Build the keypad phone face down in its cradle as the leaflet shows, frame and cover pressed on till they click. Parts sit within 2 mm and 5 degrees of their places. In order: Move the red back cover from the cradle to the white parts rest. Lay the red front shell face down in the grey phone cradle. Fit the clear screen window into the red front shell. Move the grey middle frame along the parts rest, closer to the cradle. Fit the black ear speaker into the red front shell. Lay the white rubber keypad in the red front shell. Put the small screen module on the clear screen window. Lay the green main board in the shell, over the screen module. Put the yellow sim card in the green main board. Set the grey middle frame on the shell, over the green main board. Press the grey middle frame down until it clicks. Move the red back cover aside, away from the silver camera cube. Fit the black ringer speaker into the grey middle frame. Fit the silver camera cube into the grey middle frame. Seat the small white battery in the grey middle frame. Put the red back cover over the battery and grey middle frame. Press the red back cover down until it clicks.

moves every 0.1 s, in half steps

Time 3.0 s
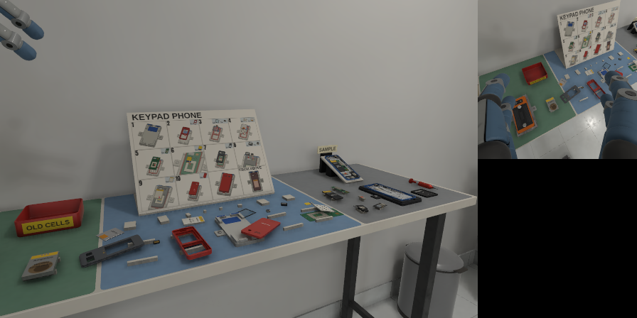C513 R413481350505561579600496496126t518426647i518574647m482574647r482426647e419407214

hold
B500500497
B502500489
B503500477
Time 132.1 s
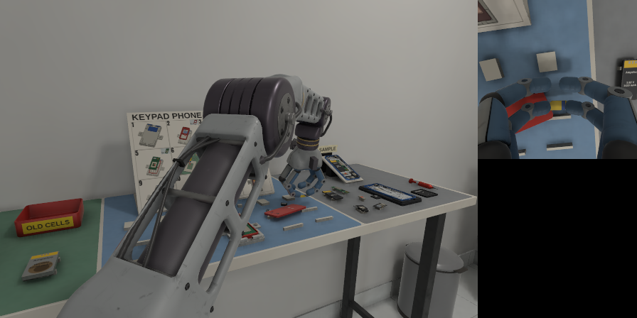C513 R543568448497597523596496527008t518486629i518510628m482518630r482483631e504506351

R455474455515540488500t500499500i500501500
R448480447519554493500
R436482432524570499500
R428486422524580508500
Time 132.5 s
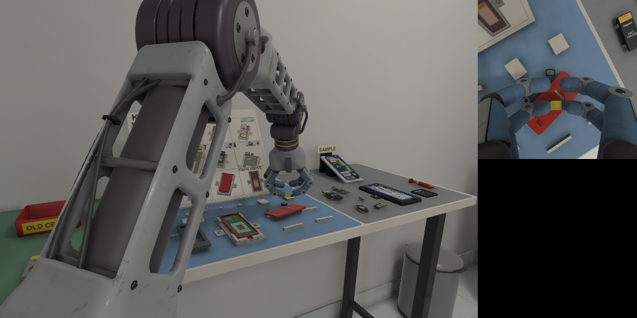C513 R532564436514593535598492483010t518485629i518511628m482518630r482483631e490484333

R428494420520584517500
R430502419512586519500
R429506421504584517500
R430510426501578510500
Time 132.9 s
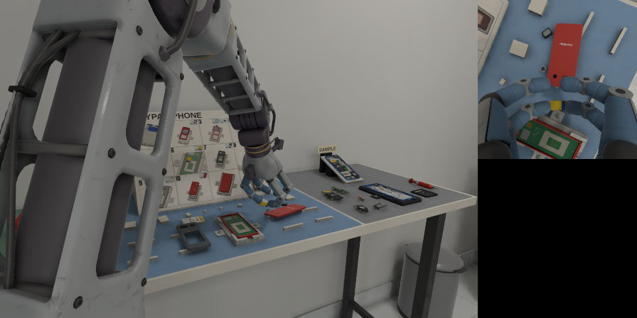C513 R517564419524592531571505430010t518485629i518511628m482518630r482483631e478474317

R435512431500570500500
R443512441499556494500
R454516453499536494500
R470518469500518496500
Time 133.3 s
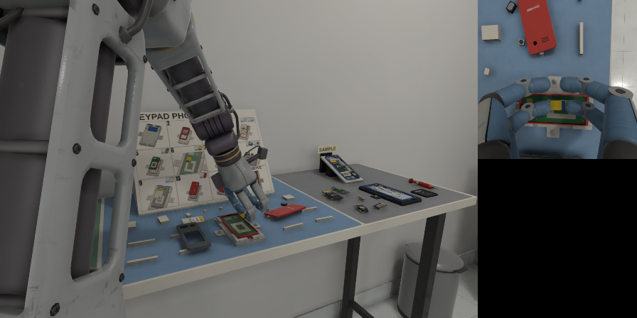C513 R507566408535591521545504411010t518485629i518511628m482518630r482483631e471471310

R482518484
R492514495499502502500
hold
hold
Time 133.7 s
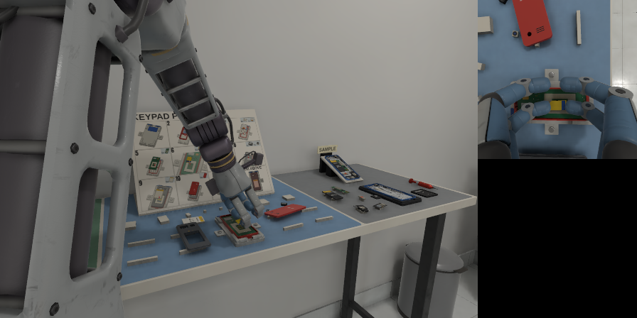C513 R505569406536591520542503409010t518485629i518511628m482518630r482483631e470470310

hold
R501504498499502497500
R501508498499502494500
R498510499499502494500
R498508499500502496500
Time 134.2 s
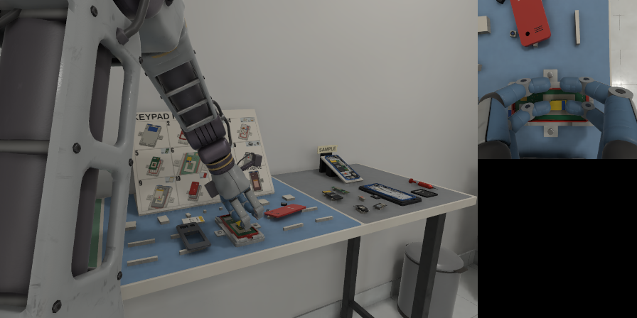C513 R505570406539590519541502409010t518485629i518511628m482518630r482483631e470471311

R501506498
R501506498
R499504497
R498502496
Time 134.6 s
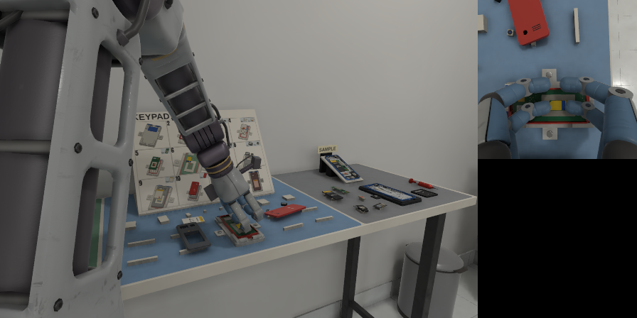C513 R505572406540590519541502409010t518485629i518511628m482518630r482483631e470471311

hold
hold
hold
Rm500495497r500505497
Rt500498500i500504501m500498498r500502498
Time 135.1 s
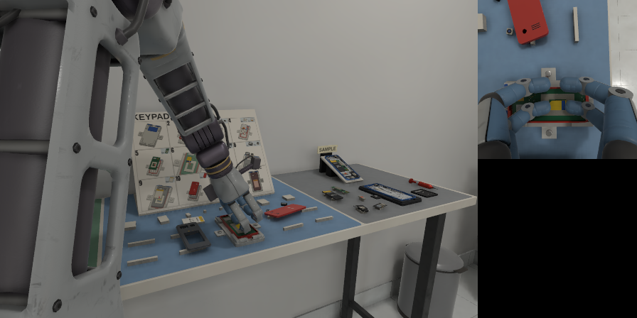C513 R505572405540590519541502409010t518485629i518511628m482518630r482483631e470471311

Rt500495501i500508502m500502499r500498499
Rt500494502i500510503m500504501r500496501
Rm500504501r500495501
Rr500497501
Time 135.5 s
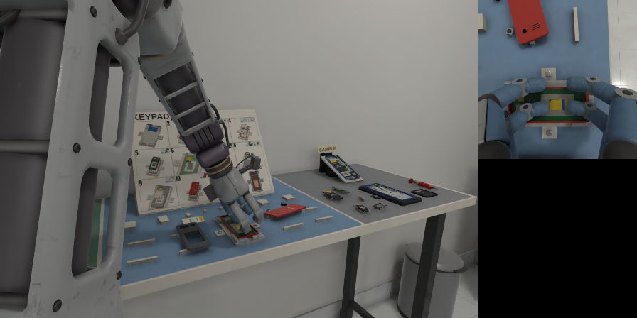C513 R505572405540590519541502409025t518479631i518520630m482521631r482480631e470471311

hold
hold
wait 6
R500492500t500499500i500502500m500501500r500498500
R500484500t500495500i500505500m500505500r500495500
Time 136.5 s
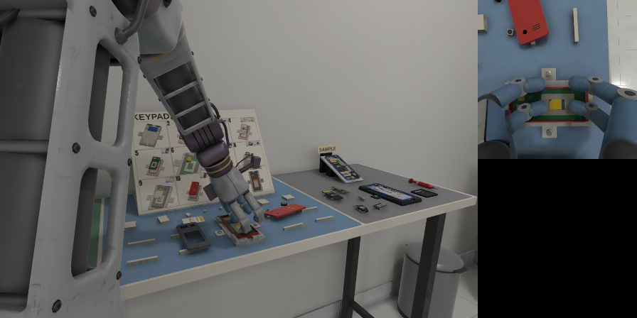C513 R505571405540590519541502409029t518478631i518522631m482522631r482478631e470471310

R497474498t500492501i500508500m500508500r500492500
R489470498499496502500t500490501i500510501m500510501r500490501
R470464495496470507500
R448466493494440513500
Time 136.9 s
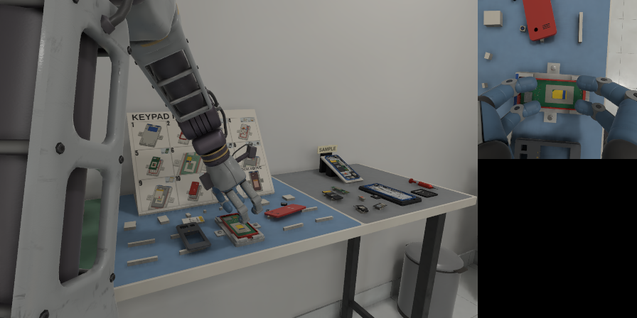C513 R500564405534591523553501415049t518467632i518532632m482532632r482468632e469469306

R439476493495422511500t500499500
R440490494495414508500
R441496492498410503500
R443498490502410501500
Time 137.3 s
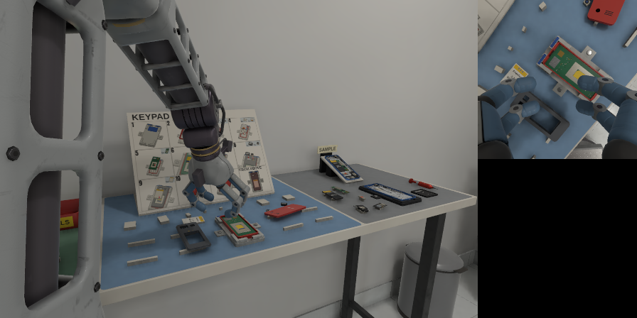C513 R487562403511593535593503462050t518467632i518533632m482533632r482467632e468467296

R444502488505412496500
R446502488509414496500
R452504487511422497500
R461504487513432498500
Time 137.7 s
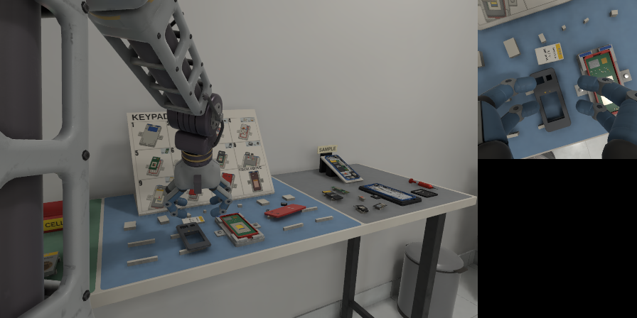C513 R475562401491590542598501520050t518467632i518533632m482533632r482467632e468466291

R469506490513448498500
R482506491512466500500
R492504495506480501500
hold
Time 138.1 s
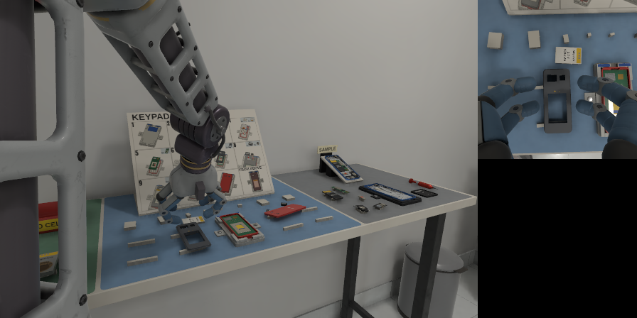C513 R471563400481588544591499541050t518467632i518533632m482533632r482467632e468466289

hold
hold
R500514500502500501500
R500526500
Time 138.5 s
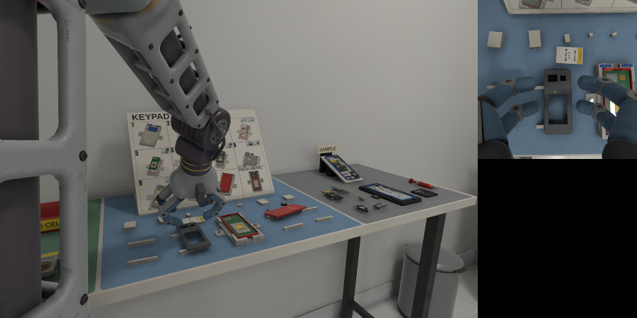C513 R471565400480587545591499541050t518467632i518533632m482533632r482467632e468466290

R500536500501498503500
R499538497
R500532500
R500520500
